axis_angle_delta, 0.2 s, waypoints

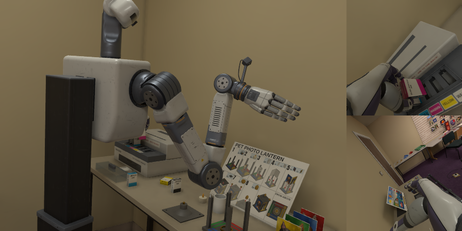R 368 -523 524, 66 -66 -36, -71 -71 0, 96, tips 15 -12 123, 21 106 124, 4 106 125, -13 107 122, -28 104 102. L 705 460 233, 5 20 -98, -97 25 0, 30, tips 15 -15 124, 15 -76 125, 6 -44 71, -10 -40 64, -22 -40 58. Base. Camera -704 -888 632, 78 61 -15, 63 -78 7

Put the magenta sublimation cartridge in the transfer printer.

right position: 0.0 0.0 0.0
left position: -0.1 0.1 0.1; rotation: -0.98 0.18 0.01 3.2; gripper: 2.6; thumb: 0.1 -0.2 0.0; index: 0.0 0.2 0.0; middle: 0.0 0.0 0.0; ring: 0.0 0.0 0.0; little: 0.1 0.0 -0.1
base: 0.0 0.0 0.0
